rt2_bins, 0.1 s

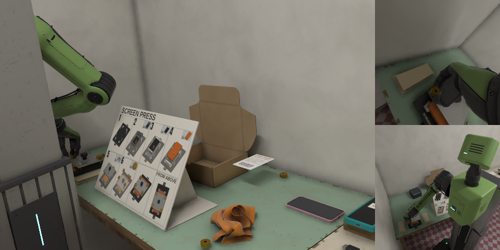R 261 -415 50, -1 9 -100, 19 -98 -9, 17, tips 11 31 124, 24 64 125, 6 62 124, -10 40 61. Base. Camera -1047 456 528, 60 -76 -26, -80 -60 -10

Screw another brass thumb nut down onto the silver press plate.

0 129 128 128 125 129 85 250 128 128 128 128 128 128 128 128 128 128 128 128 128 128 128
